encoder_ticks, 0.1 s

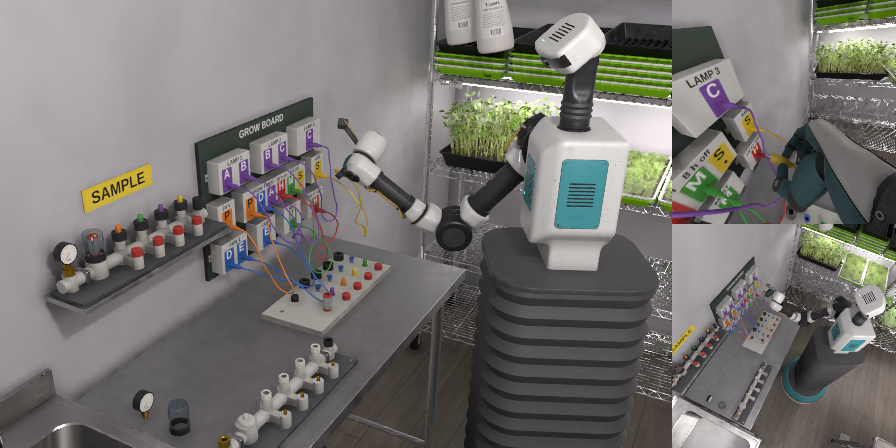R joints 30 10 99 -40 -102 106, 512 -432 274, 61 -26 -75, -40 -91 -1, 1, tips 18 35 106, 19 56 108, 7 46 62, -11 43 55, -22 42 50. Torso joints 430. Base. Camera 401 1496 975, 6 -91 -40, -100 -7 0
2392,2167,3177,1587,888,3257,1,18,35,106,19,56,108,7,46,62,-11,43,55,-22,42,50,430,0,0,2048

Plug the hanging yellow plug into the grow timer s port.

2429,2143,3069,1564,912,3292,0,19,46,100,21,45,101,7,45,61,-11,44,55,-22,42,50,430,0,0,2048
